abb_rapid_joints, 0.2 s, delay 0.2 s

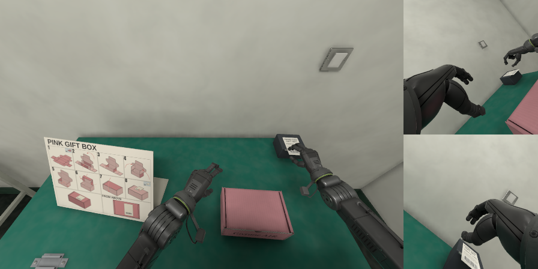R joints -13 49 -2 100 32 5 18, 529 -367 168, 75 17 -64, 63 9 77, 24, tips 13 22 104, 20 59 105, 5 59 105, -8 34 54, -18 33 49. L joints -13 13 -37 135 -2 -34 12, 383 -40 219, 53 -49 -70, -62 34 -71, 62, tips 13 -2 105, 20 -76 105, 5 -77 105, -8 -34 55, -18 -33 50. Torso joints 810. Base. Camera 132 -2 682, 70 0 -71, 0 -100 0
T_ROB_R: MoveAbsJ [-13.1,49.3,-2.4,100.4,31.7,5.4,17.7], vmax, fine, tool0;
T_ROB_R: g_MoveTo 23.9;
T_ROB_R: Set_thumb [12.9,22.3,103.5];
T_ROB_R: Set_index [19.7,58.5,104.7];
T_ROB_R: Set_middle [5.1,58.9,104.6];
T_ROB_R: Set_ring [-8.0,33.6,54.4];
T_ROB_R: Set_little [-18.0,33.0,49.4];
T_ROB_L: MoveAbsJ [-12.6,13.4,-36.6,134.5,-2.3,-34.1,12.0], vmax, fine, tool0;
T_ROB_L: g_MoveTo 61.5;
T_ROB_L: Set_thumb [12.9,-2.4,104.7];
T_ROB_L: Set_index [19.9,-76.2,105.3];
T_ROB_L: Set_middle [4.9,-76.9,105.2];
T_ROB_L: Set_ring [-8.2,-34.1,55.2];
T_ROB_L: Set_little [-18.3,-33.3,49.6];
Set_torso [809.6];
Set_base [0.0,0.0,0.0];

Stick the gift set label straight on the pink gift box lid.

T_ROB_R: MoveAbsJ [-4.0,22.7,11.5,81.7,18.2,14.0,-1.5], vmax, fine, tool0;
T_ROB_R: g_MoveTo 31.2;
T_ROB_R: Set_thumb [13.0,17.7,104.0];
T_ROB_R: Set_index [19.8,60.6,105.1];
T_ROB_R: Set_middle [5.1,60.9,105.0];
T_ROB_R: Set_ring [-8.2,34.5,55.6];
T_ROB_R: Set_little [-17.9,32.0,49.8];
T_ROB_L: MoveAbsJ [-12.6,13.3,-36.6,134.5,-2.3,-34.1,12.0], vmax, fine, tool0;
T_ROB_L: g_MoveTo 62.1;
T_ROB_L: Set_index [19.9,-76.4,105.3];
T_ROB_L: Set_middle [4.9,-77.4,105.2];
T_ROB_L: Set_ring [-8.2,-34.1,54.5];
T_ROB_L: Set_little [-18.1,-33.3,49.3];
Set_base [0.1,0.1,0.0];
